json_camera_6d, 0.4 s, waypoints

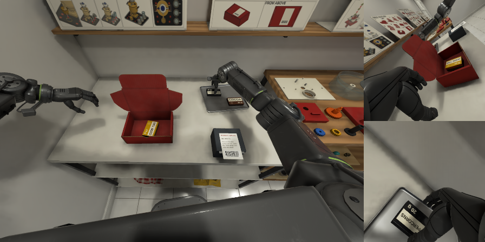R 197 -201 779, 0 59 81, 1 -81 59, 71, tips 12 -2 104, 18 81 106, 3 81 105, -11 81 102, -23 81 89. L -386 -55 533, 21 48 85, -85 52 -8, 48, tips 12 -9 104, 18 -70 105, 3 -70 105, -10 -71 102, -23 -72 92. Base. Head -8 54. Camera 1339, 0 -58 -81
{"right": {"position": [0.197, -0.201, 0.779], "rotation": [-1.000, -0.010, 0.003, 0.010, -0.810, 0.587], "gripper": 0.071, "thumb": [0.012, -0.002, 0.104], "index": [0.018, 0.081, 0.106], "middle": [0.003, 0.081, 0.105], "ring": [-0.011, 0.081, 0.102], "little": [-0.023, 0.081, 0.089]}, "left": {"position": [-0.386, -0.055, 0.533], "rotation": [0.486, 0.706, -0.516, -0.848, 0.524, -0.082], "gripper": 0.048, "thumb": [0.012, -0.009, 0.104], "index": [0.018, -0.070, 0.105], "middle": [0.003, -0.070, 0.105], "ring": [-0.010, -0.071, 0.102], "little": [-0.023, -0.072, 0.092]}, "base": [0.000, 0.000, 0.000], "head": [-0.141, 0.943]}

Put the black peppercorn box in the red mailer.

{"right": {"position": [0.196, -0.184, 0.802], "rotation": [-1.000, -0.007, 0.000, 0.006, -0.811, 0.586], "gripper": 0.071, "thumb": [0.012, -0.002, 0.104], "index": [0.018, 0.081, 0.106], "middle": [0.003, 0.081, 0.105], "ring": [-0.011, 0.081, 0.102], "little": [-0.023, 0.081, 0.089]}, "left": {"position": [-0.385, -0.056, 0.534], "rotation": [0.497, 0.701, -0.512, -0.842, 0.532, -0.089], "gripper": 0.048, "thumb": [0.012, -0.009, 0.104], "index": [0.018, -0.070, 0.105], "middle": [0.003, -0.070, 0.105], "ring": [-0.010, -0.070, 0.102], "little": [-0.023, -0.072, 0.092]}, "base": [0.000, 0.000, 0.000], "head": [-0.138, 0.943]}
